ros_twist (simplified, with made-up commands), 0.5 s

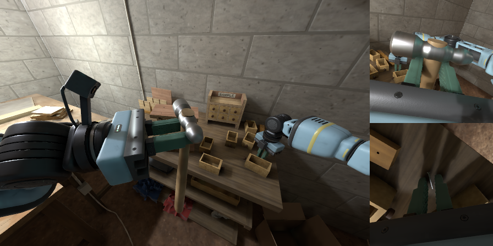R 593 -426 832, 0 0 -100, -97 -26 0, 13. L 364 -29 1203, 18 -98 0, -98 -18 1, 25. Base. Head -4 35. Camera 202 -7 1330, 82 -6 -57, -7 -100 0

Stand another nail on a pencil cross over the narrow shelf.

right_twist: {linear: {x: -0.002, y: 0.000, z: 0.000}, angular: {x: 0.00, y: 0.00, z: 0.00}}
right_gripper: {position: 0.000}
left_twist: {linear: {x: 0.000, y: 0.000, z: 0.000}, angular: {x: 0.00, y: 0.00, z: 0.00}}
left_gripper: {position: 0.000}
cmd_vel: {linear: {x: 0.000, y: 0.000}, angular: {z: 0.000}}
head: {pan: 0.00, tilt: 0.00}
